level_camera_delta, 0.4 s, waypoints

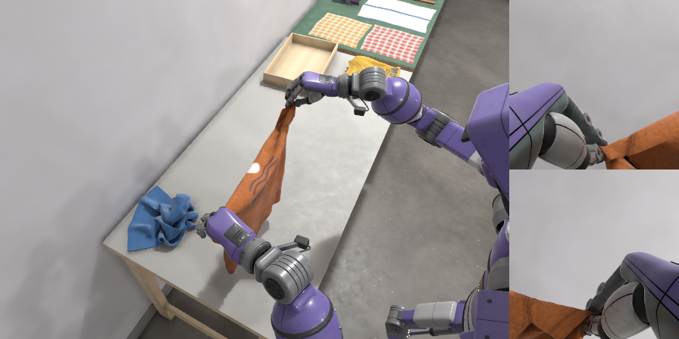R 100 669 780, -63 77 12, -76 -64 14, 0, tips 14 41 124, 22 51 126, 5 51 125, -12 47 122. L -92 671 383, -48 77 41, 58 64 -50, 0, tips 14 -44 124, 23 -54 127, 5 -44 123, -13 -47 122. Base. Camera 1091, 0 78 63, 100 0 0

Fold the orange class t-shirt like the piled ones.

R508500494500498502500t507543473i496471484m500487492r500501500 L525500487502499501500t507459474i495533483m500508495r500499500 B500500500
